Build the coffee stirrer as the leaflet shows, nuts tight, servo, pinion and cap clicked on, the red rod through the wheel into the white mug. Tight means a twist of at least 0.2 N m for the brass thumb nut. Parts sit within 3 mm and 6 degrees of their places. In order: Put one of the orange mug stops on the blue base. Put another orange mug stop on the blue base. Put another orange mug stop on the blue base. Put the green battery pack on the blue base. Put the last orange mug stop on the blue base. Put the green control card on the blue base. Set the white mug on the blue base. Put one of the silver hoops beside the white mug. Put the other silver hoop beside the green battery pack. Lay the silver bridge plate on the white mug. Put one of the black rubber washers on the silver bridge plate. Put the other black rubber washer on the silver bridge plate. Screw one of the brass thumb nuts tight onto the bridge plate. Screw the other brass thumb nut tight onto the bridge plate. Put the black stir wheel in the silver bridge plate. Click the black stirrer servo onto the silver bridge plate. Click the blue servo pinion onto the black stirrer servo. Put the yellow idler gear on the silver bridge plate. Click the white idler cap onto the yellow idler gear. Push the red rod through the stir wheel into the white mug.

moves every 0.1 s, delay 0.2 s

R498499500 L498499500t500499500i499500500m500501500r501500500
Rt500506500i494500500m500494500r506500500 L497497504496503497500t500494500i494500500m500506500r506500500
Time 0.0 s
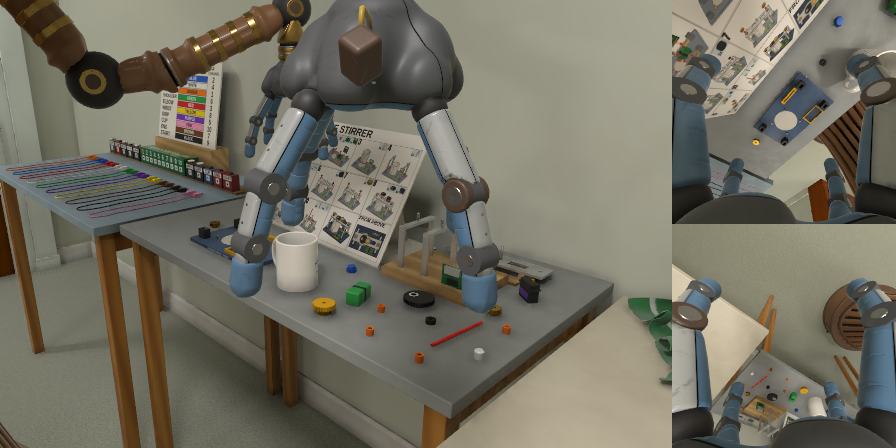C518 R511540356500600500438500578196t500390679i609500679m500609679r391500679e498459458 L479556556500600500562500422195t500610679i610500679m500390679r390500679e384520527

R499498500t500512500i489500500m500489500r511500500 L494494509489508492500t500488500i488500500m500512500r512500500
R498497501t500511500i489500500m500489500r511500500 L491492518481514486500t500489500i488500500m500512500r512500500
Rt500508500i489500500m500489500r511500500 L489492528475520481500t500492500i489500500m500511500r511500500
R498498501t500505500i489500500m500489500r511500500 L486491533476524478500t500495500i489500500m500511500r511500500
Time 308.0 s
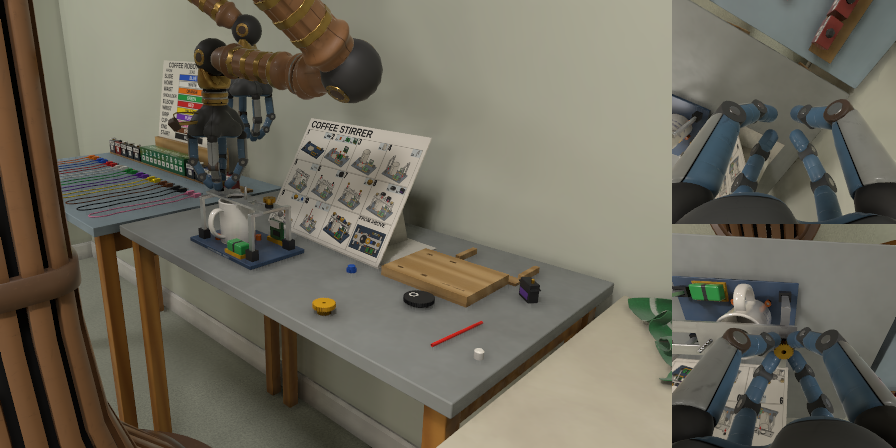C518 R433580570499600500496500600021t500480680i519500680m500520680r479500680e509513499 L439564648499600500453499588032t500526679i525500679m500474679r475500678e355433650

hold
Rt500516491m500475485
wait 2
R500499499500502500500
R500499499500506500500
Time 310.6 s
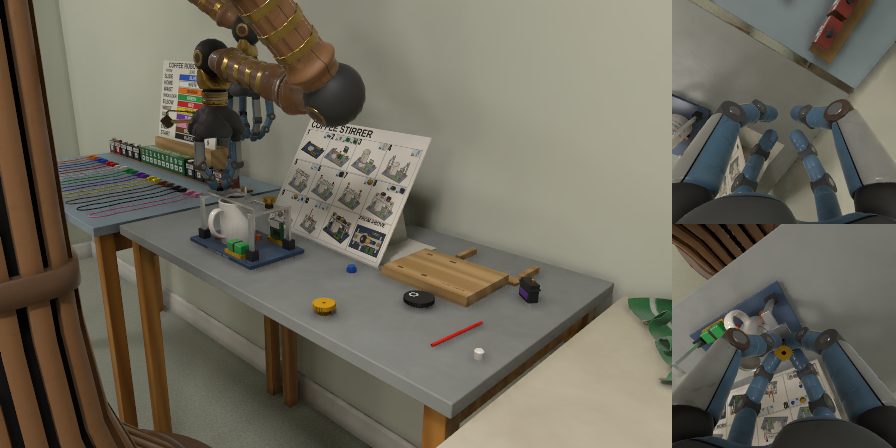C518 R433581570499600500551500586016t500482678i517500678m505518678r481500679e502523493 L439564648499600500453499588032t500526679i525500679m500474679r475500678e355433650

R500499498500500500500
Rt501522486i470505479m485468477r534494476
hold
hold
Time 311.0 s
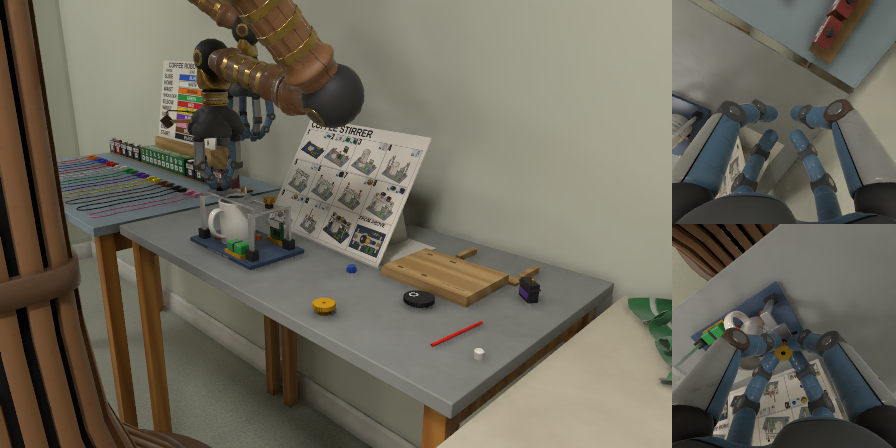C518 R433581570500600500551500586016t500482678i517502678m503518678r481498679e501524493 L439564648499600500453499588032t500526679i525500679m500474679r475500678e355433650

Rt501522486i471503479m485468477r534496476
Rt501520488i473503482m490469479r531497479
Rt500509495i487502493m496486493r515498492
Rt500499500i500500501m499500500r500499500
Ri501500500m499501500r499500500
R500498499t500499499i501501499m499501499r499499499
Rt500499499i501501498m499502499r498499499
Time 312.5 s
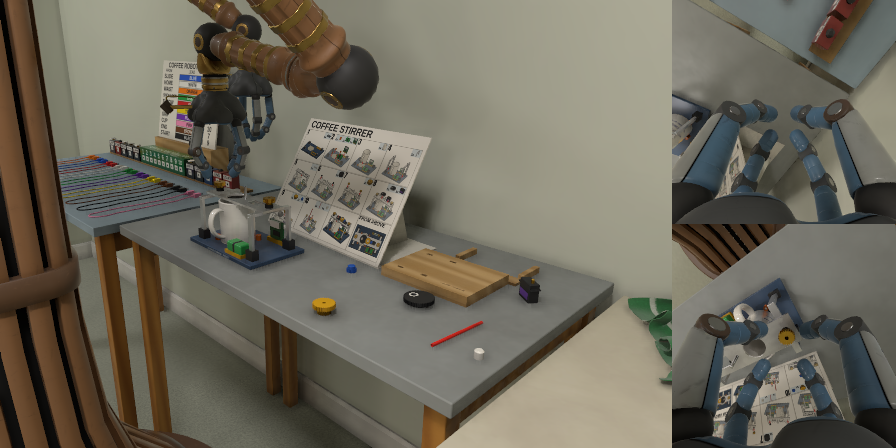C518 R435571569500600500549500587069t500455679i543500679m501543679r457500679e507516497 L439565648499600500453499588032t500526679i525500679m500474679r475500678e355433650

R522495476499486501500t500483500i518500500m500518500r482500500e522487478
R526502475499485500500t500483500i518500500m500518500r482500500e522488473
R526504474499485500500t500483500i519500500m500519500r482500500e522486472
R526504474499485500500t500483500i519500500m500519500r482500500e522485471
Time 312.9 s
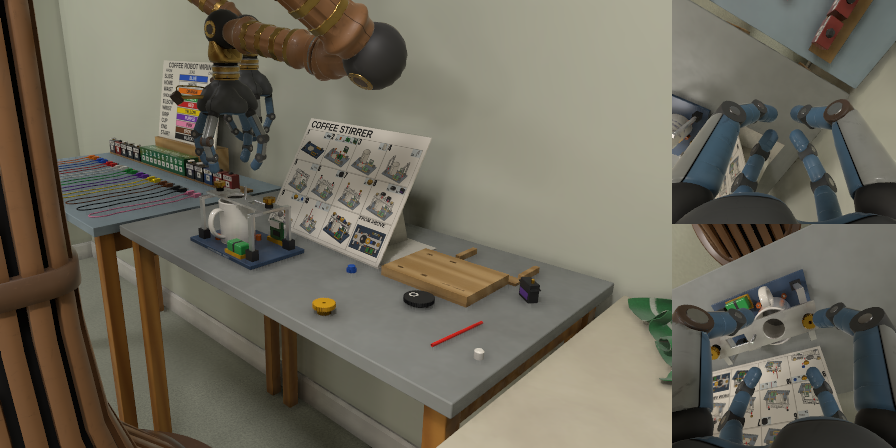C518 R443566561499600501532500595113t500433679i565500679m500565679r434500679e518507492 L440564648499600500453499588032t500526679i525500679m500474679r475500678e355433650

R525504475500485500500t500483500i518500500m500518500r482500500e521484471
R525505475500485500500t500483499i518500499m500518499r482500499e519483471
R526505474499485500500t500487499i514500499m500514499r486500499e518481470
R526504474499485500500t500492500e517480470
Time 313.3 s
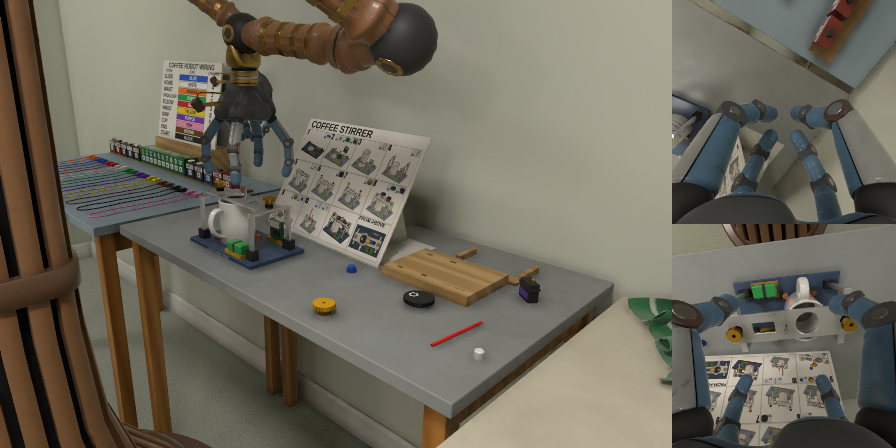C518 R455569550499600501509499600159t500410679i589500680m500589679r411500680e528501478 L439565648499600500453499588032t500526679i525500679m500474679r475500678e354433650

R526504474500485500500t500496500e513485467
R526504475500486500500t500499500m500501500e510488465
R526504475499486500500t500501500e510484468
R525505474499485500500e511478471
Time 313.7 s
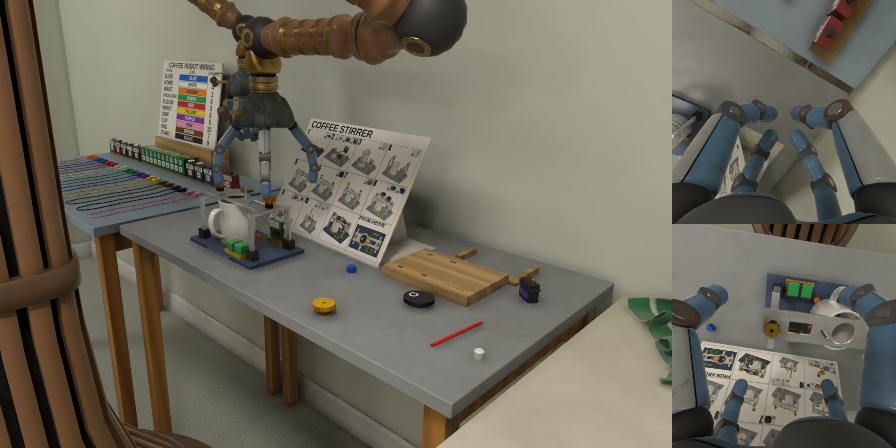C518 R467571539499600501485499599181t500399679i600500679m500600678r401500679e536493464 L440565648499600500453499588032t500526679i525500679m500474679r475500678e354433650

R525505475500485500500
R526504475500485500500
R526504475500485499500
R525504475500485499500
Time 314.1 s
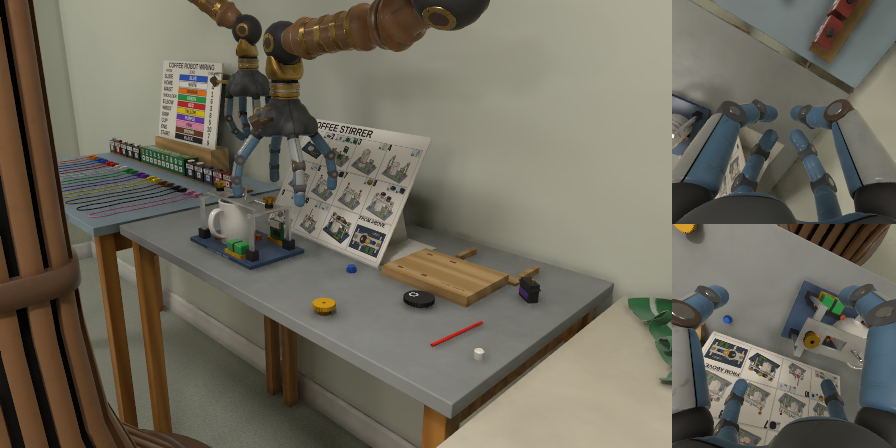C518 R478573528499600500462499593180t500400679i600500679m500600678r401500679e541484449 L440564648499600500453499588032t500526679i525500679m500474679r475500678e354433650

R525504475500485500500
R525504475499486500500
R525505474499486500500
R525505475500485500500
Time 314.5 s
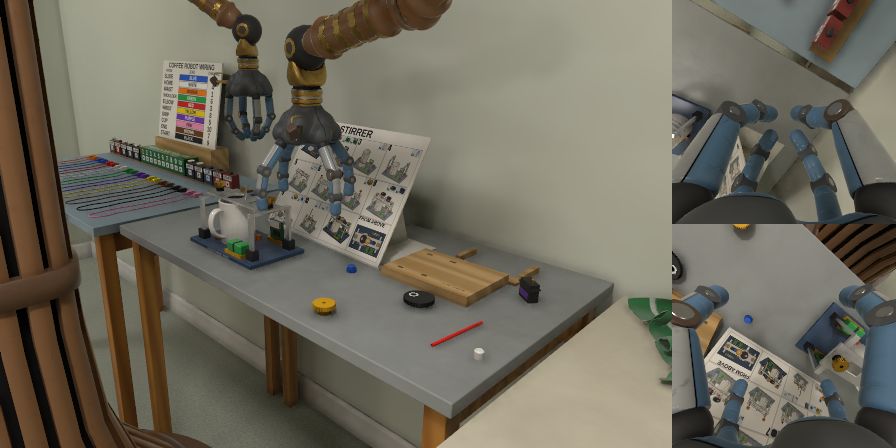C518 R490575518500600500441500581180t500400679i600500679m500600678r401500679e544473436 L440564648499600500453499588032t500526679i525500679m500474679r475500678e354433650

R525504475500485500500
R525504475500485500500e501472482
R525504475500486500500e500473485
R525504475500486500500e499474487
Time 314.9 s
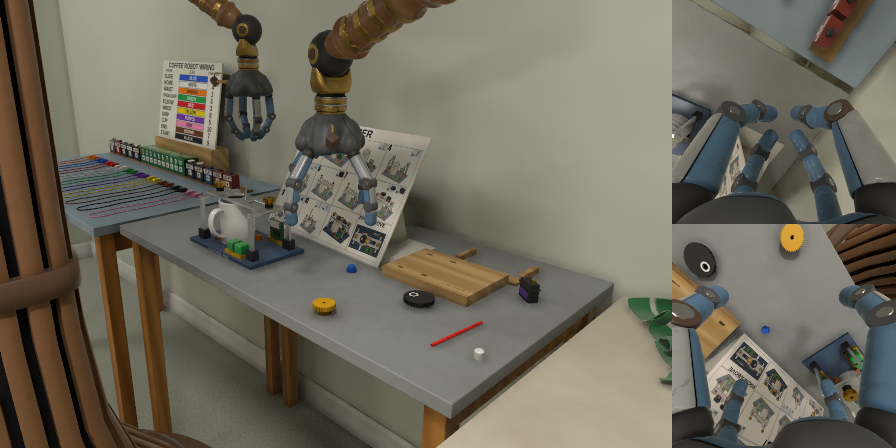C518 R502578507500600500424500565180t500400679i600500679m500600679r401500679e544461425 L440564648499600500453499588032t500526679i525500679m500474679r475500678e354433650

R525504475500485500500
R526504475500485500500
R525504475500485500500e492493478
R525504475500485499500e487506469
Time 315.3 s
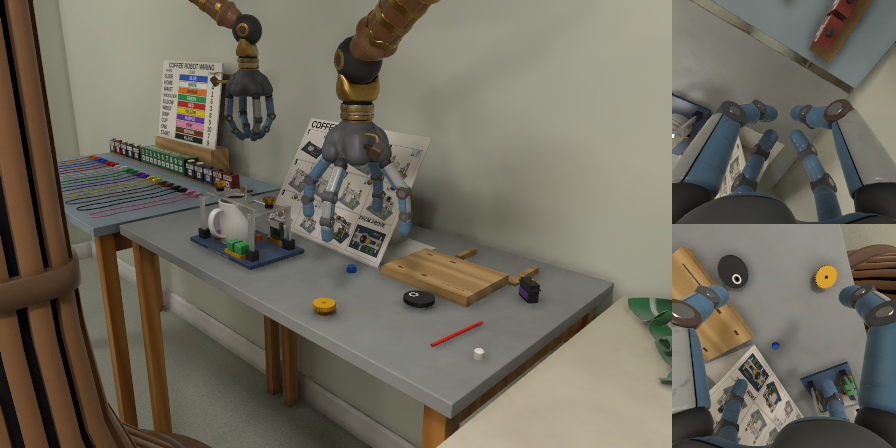C518 R514580496499600500411499545180t500400679i600500679m500600678r401500679e544449418 L440564648499600500453499588032t500526679i525500679m500474679r475500678e355433650

R525504475500485499500e485510468
R525505475500486500500e487504472
R524505475500486500500e487504475
R524507476500485499500e489504481
